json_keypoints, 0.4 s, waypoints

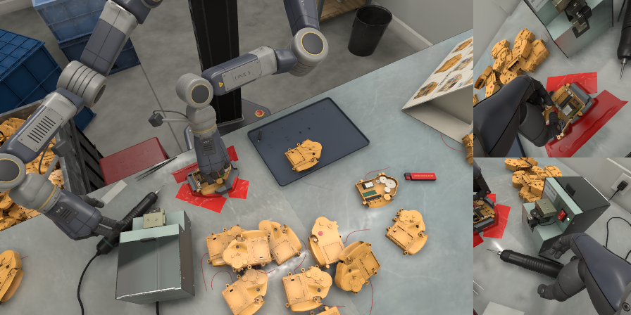R 562 -435 82, -23 20 -95, 85 51 -10, 60, tips 15 10 124, 23 84 125, 6 85 125, -10 40 66, -21 39 60. L 497 -170 52, -17 5 -98, -98 6 17, 4, tips 18 -33 106, 18 -61 108, 7 -43 74, -10 -40 65, -22 -40 58. Base. Camera 883 -178 738, -50 11 -86, 28 96 -4
{"right": {"points": [590.2, -458.7, 196.6, 527.9, -455.3, 86.5, 596.3, -414.4, 78.3], "thumb": [15.1, 9.5, 124.5], "index": [23.2, 84.5, 125.0], "middle": [6.0, 84.6, 125.3], "ring": [-10.0, 40.2, 66.3], "little": [-21.4, 39.3, 59.7]}, "left": {"points": [517.3, -176.0, 169.9, 485.1, -169.0, 53.9, 508.6, -170.4, 49.7], "thumb": [17.6, -33.1, 106.5], "index": [17.9, -61.0, 108.2], "middle": [6.7, -43.1, 73.7], "ring": [-9.9, -40.0, 65.4], "little": [-21.7, -40.1, 58.3]}, "base": [0.0, 0.0, 0.000]}

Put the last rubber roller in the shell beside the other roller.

{"right": {"points": [590.1, -459.1, 196.3, 527.6, -455.8, 86.4, 596.3, -414.7, 78.0], "thumb": [15.3, 9.7, 124.5], "index": [23.7, 85.3, 124.6], "middle": [6.0, 84.8, 125.3], "ring": [-10.0, 40.3, 66.3], "little": [-21.0, 39.6, 59.5]}, "left": {"points": [486.1, -144.1, 170.5, 466.0, -128.4, 52.6, 487.2, -140.1, 50.0], "thumb": [17.1, -32.5, 106.4], "index": [17.7, -60.8, 108.1], "middle": [6.7, -43.2, 74.0], "ring": [-10.4, -40.2, 66.0], "little": [-21.6, -39.1, 59.2]}, "base": [-0.1, 0.0, 0.000]}
